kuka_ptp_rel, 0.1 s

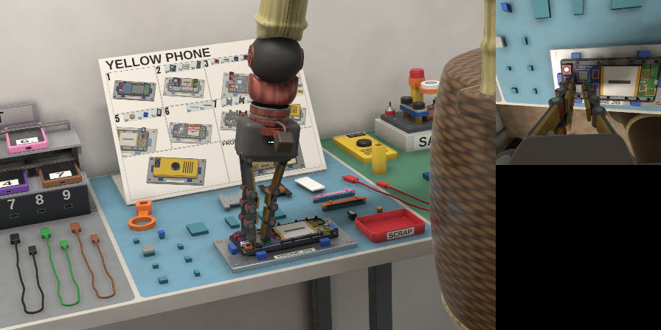R joints -25 21 67 78 46 11 -8, 448 235 851, 3 17 -99, -20 -97 -17, 16. Torso joints 412. Base. Camera -623 825 1386, 83 -45 -33, -50 -87 -7

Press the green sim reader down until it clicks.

PTP_REL {A1 -0.11, A2 -0.11, A3 -1.25, A4 1.12, A5 -0.74, A6 0.14, A7 0.86}
GRIP(32.3)
